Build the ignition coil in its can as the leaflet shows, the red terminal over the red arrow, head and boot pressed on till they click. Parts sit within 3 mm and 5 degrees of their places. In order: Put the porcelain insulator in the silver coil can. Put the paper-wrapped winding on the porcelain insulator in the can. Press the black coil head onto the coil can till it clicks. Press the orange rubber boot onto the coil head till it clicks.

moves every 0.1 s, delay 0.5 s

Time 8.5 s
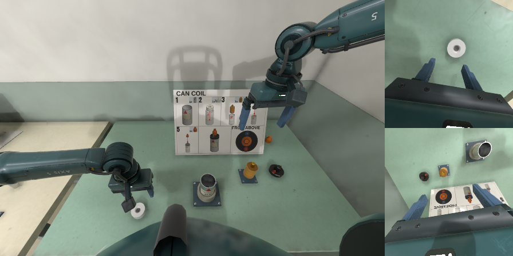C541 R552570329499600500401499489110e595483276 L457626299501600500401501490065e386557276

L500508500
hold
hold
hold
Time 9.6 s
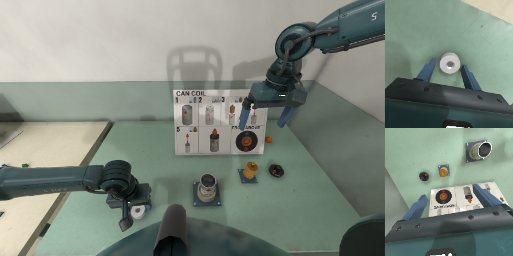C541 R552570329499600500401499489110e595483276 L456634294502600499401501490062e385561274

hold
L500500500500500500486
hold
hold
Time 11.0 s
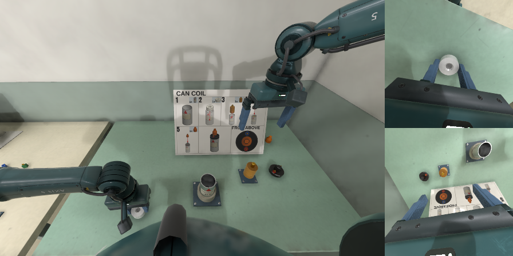C541 R552570329499600500401499489110e595483276 L457632293502600499401501490045e385561274

L508461502e505481510
L517464505500500500500e514481519
L527470508
L537478510
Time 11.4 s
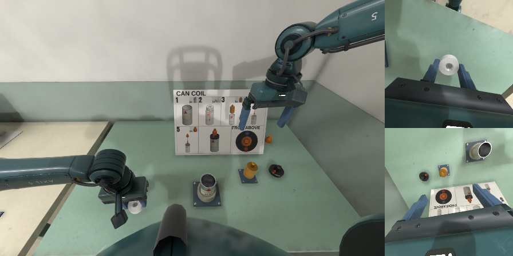C541 R552570329499600500401499489110e595483276 L457620293502600499401502489045e384556274

L543487510
L545494510
L545498511
L544500511
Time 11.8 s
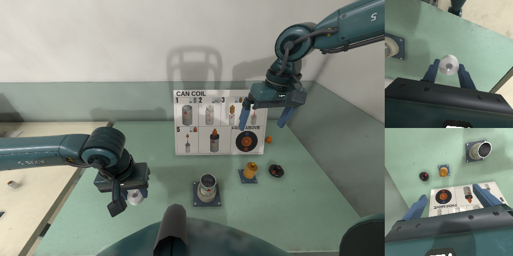C541 R552570329499600500401499489110e595483276 L463605295502600500401502489045e386549279

L543501511
L542502511
L540502511
L537502510
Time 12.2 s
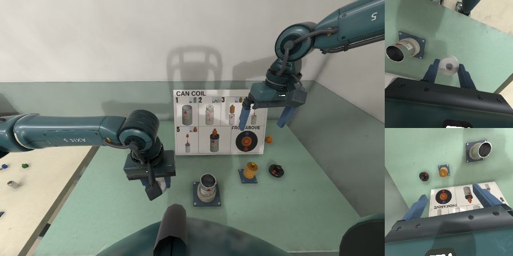C541 R552570329499600500401499489110e595483276 L480600299501600499401501489045e402547293

L534503509
L530503508
L525504506
L516509504
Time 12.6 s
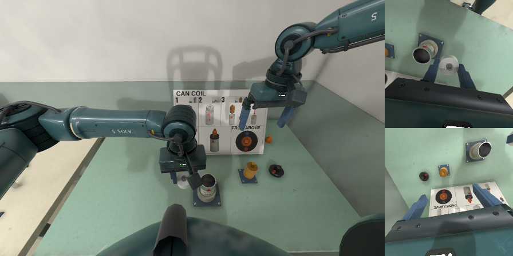C541 R552570329499600500401499489110e595483276 L498601304501600499401501489045e420548301

L507513502
L502510501
hold
hold
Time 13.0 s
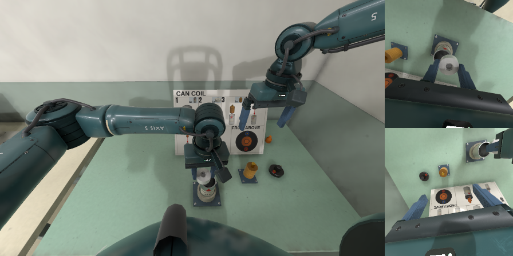C541 R552570329499600500401499489110e595483276 L512602307501600499401501489045e435548305

hold
L499500500
L499502500
L500503500
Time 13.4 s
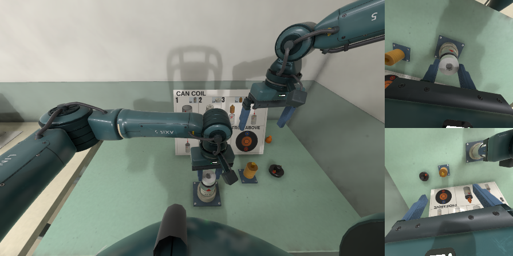C541 R552570329499600500401499489110e595483276 L515606308502600500401502489045e439550305

L501504500
L501505500
L501506500
L501505500
L501504500
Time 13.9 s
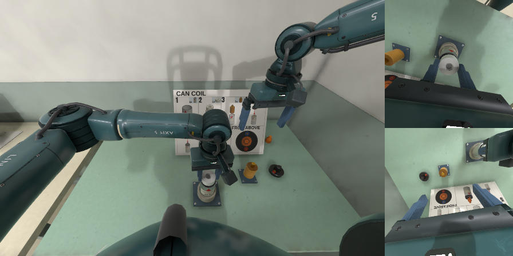C541 R552570329499600500401499489110e595483276 L515607308502600500401502489045e439551305

L500503500
L500502500
L500502500
L500502500
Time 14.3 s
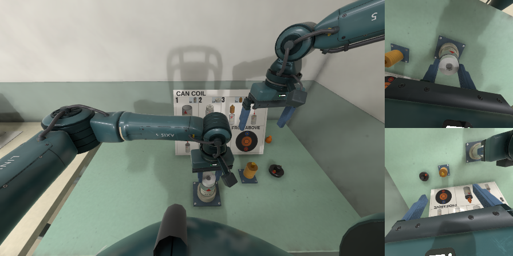C541 R552570329499600500401499489110e595483276 L516609308502600499401501489045e440552305

L500502500
L500502500
L500502500
L500502500
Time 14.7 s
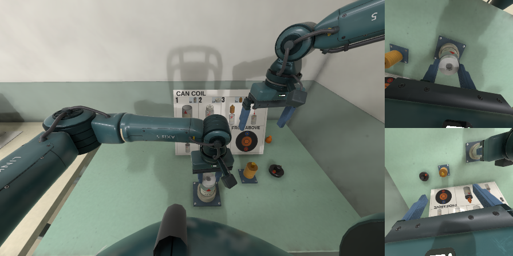C541 R552570329499600500401499489110e595483276 L516610308502600500401502489045e440552305

L500503500
L500500500
hold
hold
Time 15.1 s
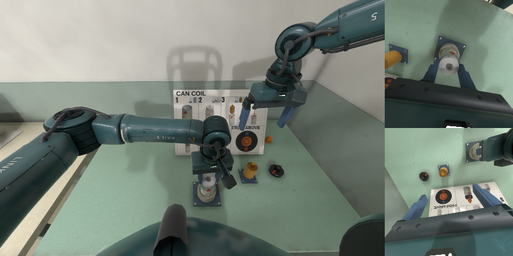C541 R552570329499600500401499489110e595483276 L516611308501600500401501489045e440553305

hold
hold
hold
L500500500500500500515
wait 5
L500492499
